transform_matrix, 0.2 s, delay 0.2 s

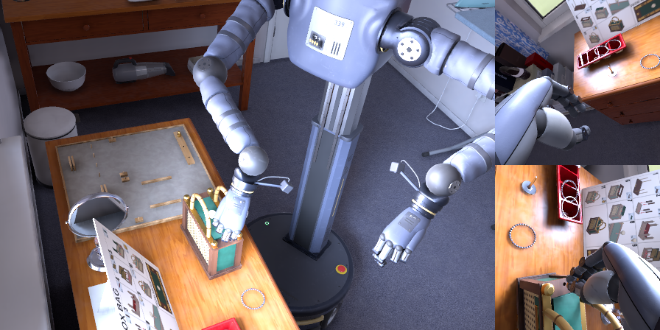R 578 52 165, -7 -29 -96, 90 40 -19, 0, tips 17 45 124, 25 54 126, 6 51 125, -10 42 58, -22 41 52. L 461 420 272, 0 0 -100, -98 17 0, 21, tips 15 -29 125, 24 -65 125, 6 -65 125, -10 -40 66, -21 -39 59. Base. Camera 1312 550 1202, -63 -40 -67, -60 79 9
right matrix: -0.436 0.897 -0.071 0.578 0.871 0.401 -0.285 0.052 -0.228 -0.186 -0.956 0.165; gripper: 0.000; thumb: 0.017 0.045 0.124; index: 0.025 0.054 0.126; middle: 0.006 0.051 0.125; ring: -0.010 0.042 0.058; little: -0.022 0.041 0.052
left matrix: -0.175 -0.985 0.004 0.461 -0.985 0.175 -0.002 0.420 0.001 -0.005 -1.000 0.272; gripper: 0.021; thumb: 0.015 -0.029 0.125; index: 0.024 -0.065 0.125; middle: 0.006 -0.065 0.125; ring: -0.010 -0.040 0.066; little: -0.021 -0.039 0.059
base: 0.000 0.000 0.000

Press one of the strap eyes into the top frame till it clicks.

right matrix: -0.472 0.879 -0.065 0.578 0.847 0.432 -0.310 0.053 -0.244 -0.201 -0.949 0.163; thumb: 0.015 0.048 0.123; index: 0.024 0.050 0.125; middle: 0.006 0.049 0.124; ring: -0.010 0.042 0.059; little: -0.022 0.041 0.054
left ring: -0.010 -0.040 0.065
